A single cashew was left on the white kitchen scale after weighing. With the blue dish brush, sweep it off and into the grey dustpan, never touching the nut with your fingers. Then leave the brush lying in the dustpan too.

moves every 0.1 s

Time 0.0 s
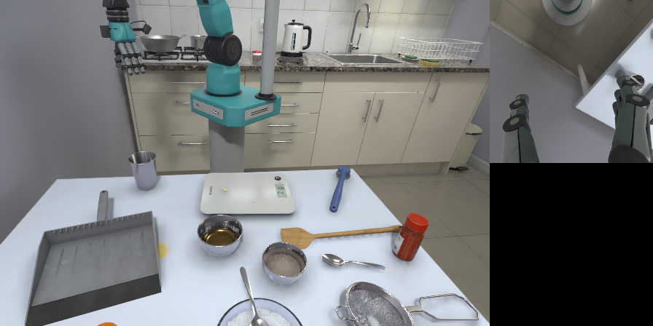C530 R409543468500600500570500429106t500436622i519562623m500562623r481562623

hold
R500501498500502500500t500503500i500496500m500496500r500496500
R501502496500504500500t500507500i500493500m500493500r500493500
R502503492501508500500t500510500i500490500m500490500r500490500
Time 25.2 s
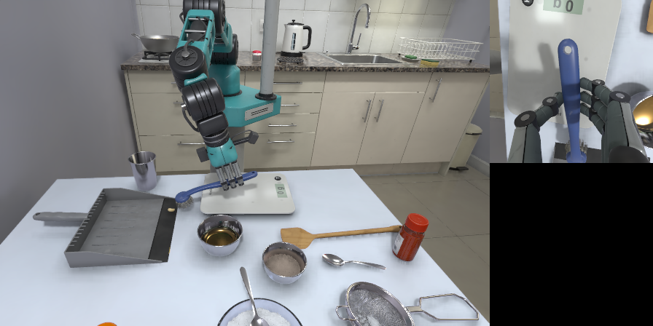C530 R494597394525596513524507403017t500484622i519516623m500516623r481514623

R496510502501500501500
R487508496
R478503491500500500500
R472501489
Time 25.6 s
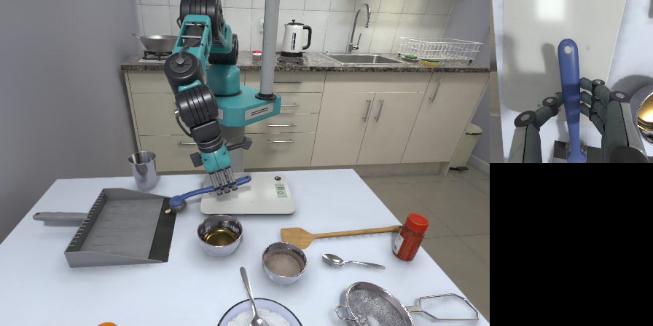C530 R488600392525596514524508403017t500484622i519516623m500516623r481514623

R471499488
R476499489
R483500493
R491500497
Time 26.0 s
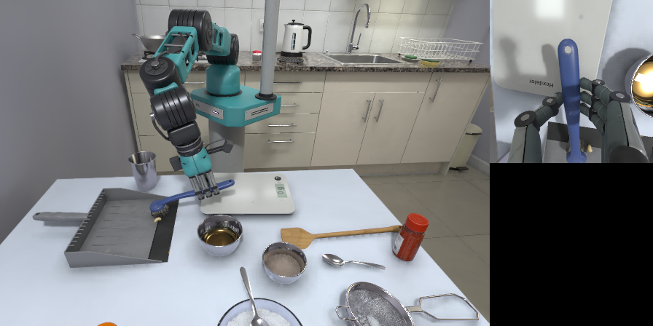C530 R478600388525596514524508403017t500484622i519516623m500516623r481514623

R497500499
hold
hold
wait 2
R501499499
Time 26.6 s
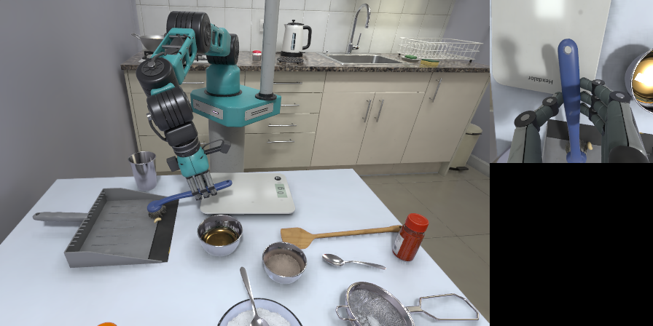C530 R478600387525596514524508403017t500484622i519516623m500516623r481514623

hold
hold
hold
R503502502500498501500
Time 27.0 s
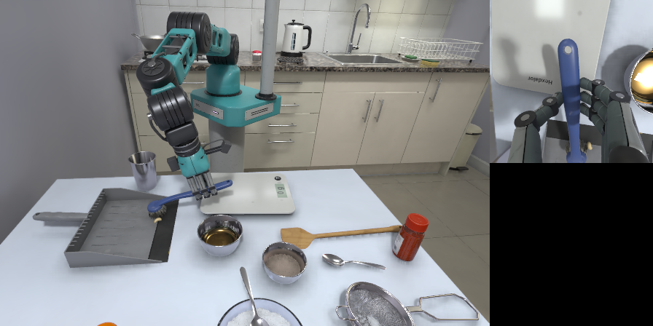C530 R478600387525596514524508403017t500484622i519516623m500516623r481514623

R506504506499496503500
R509505509499493505500
R511507512499491506500
R510508512498490506500
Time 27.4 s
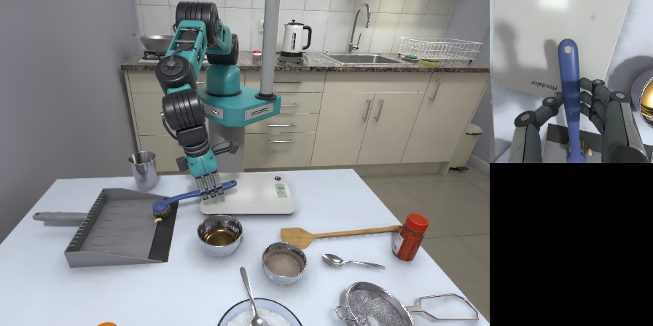C530 R481602391518597515533508406017t500484622i519516623m500516623r481514623

R506507507498491506500
R498505496499494504500
R489503485499496502500
R483501478
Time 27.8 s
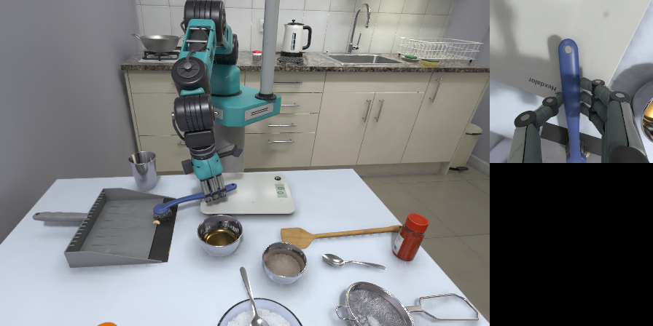C530 R480604390510599513542508410017t500484622i519516623m500516623r481514623

R483501475
R486501480
R490500486
hold
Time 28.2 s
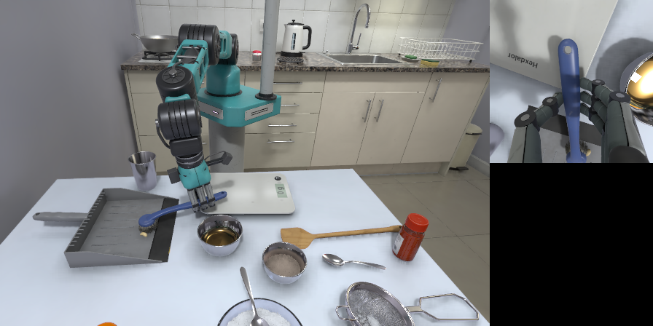C530 R475605381510599513542508410017t500484622i519516623m500516623r481514623

R498500498
hold
hold
R499495500500499501500
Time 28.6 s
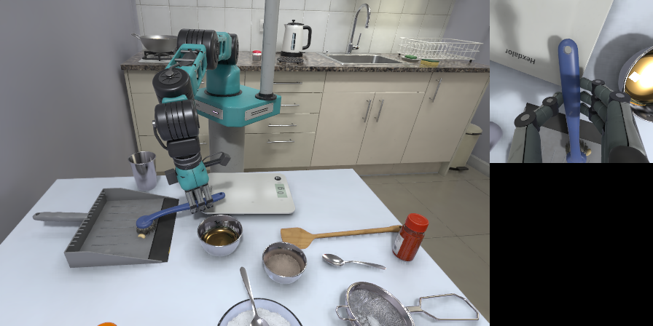C530 R474605380510599513542508410017t500484622i519516623m500516623r481514623

R495491500500498501500
R488489499499494502500
R480491499497489503500
R474495499496485503500
